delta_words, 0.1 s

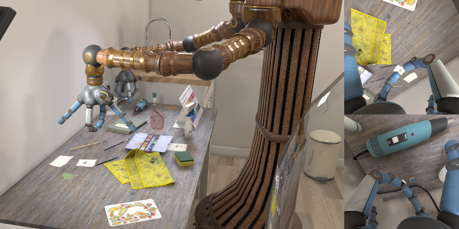R -276 689 2313, 0 100 -3, -96 -1 -29, 9, tips 0 -15 163, 136 0 165, 0 14 163, -137 0 165. L -274 529 1340, 0 100 0, -19 0 -98, 20, tips 0 20 163, 146 0 157, 0 -20 163, -146 0 157. Base. Camera 749, 1 33 95, 100 -3 0

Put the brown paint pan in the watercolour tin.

R right 21 up 33 near 45 tipaway 0 close 4t500501499i500500500m500497499r499500499 L right 0t500500500m500500500r501500500 B500500500
